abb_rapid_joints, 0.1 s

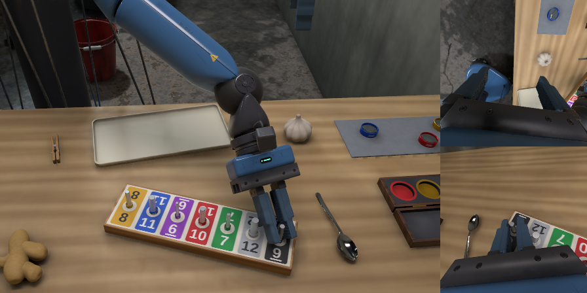R joints -5 33 30 -65 -37 -92, 716 -279 40, 65 -49 -59, -60 -80 0, 16. L joints -15 23 94 0 -111 -136, 558 90 197, 8 -2 -100, 48 -87 6, 94. Torso joints 769. Camera 805 -637 546, -35 63 -69, 85 52 4
T_ROB_R: MoveAbsJ [-5.3,32.9,30.0,-65.2,-36.9,-91.7], vmax, fine, tool0;
T_ROB_R: g_MoveTo 15.8;
T_ROB_L: MoveAbsJ [-14.7,22.7,93.5,0.1,-111.4,-136.4], vmax, fine, tool0;
T_ROB_L: g_MoveTo 94.0;
Set_torso [769.3];

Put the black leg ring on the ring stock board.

T_ROB_R: MoveAbsJ [-5.9,28.4,41.0,-58.3,-40.4,-100.3], vmax, fine, tool0;
T_ROB_L: MoveAbsJ [-14.7,22.6,93.8,0.1,-111.5,-136.3], vmax, fine, tool0;
